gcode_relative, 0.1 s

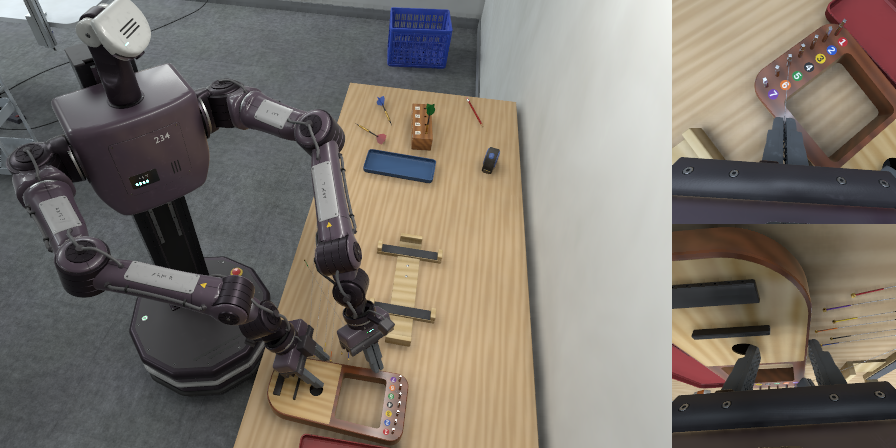R 683 108 837, 42 40 -81, -71 71 -1, 54. L 746 214 847, 49 1 -87, 3 -100 0, 1. Camera 1104 -138 1879, -55 37 -75, 56 83 1

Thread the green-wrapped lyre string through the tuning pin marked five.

T1 G91 G1 X0.0 Y0.0 Z0.0 A0.0 B0.0 C0.0 S44.1
T2 G91 G1 X2.0 Y0.1 Z0.3 A0.0 B0.0 C0.0 S4.1
